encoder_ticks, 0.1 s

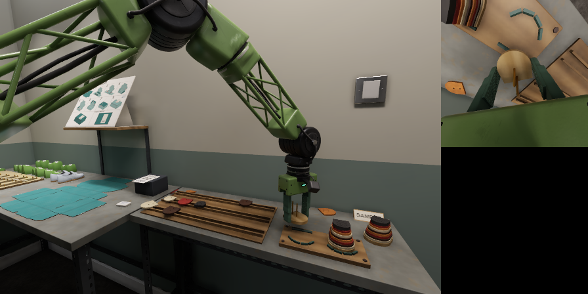R joints 8 51 82 0 47 93, 983 -133 47, 0 0 -100, -98 20 0, 61. Torso joints 592. Base. Camera 460 -479 357, 56 81 -14, 82 -57 -2
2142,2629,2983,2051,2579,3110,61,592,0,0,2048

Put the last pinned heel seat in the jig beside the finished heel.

2154,2619,3004,2051,2567,3342,52,592,0,0,2048
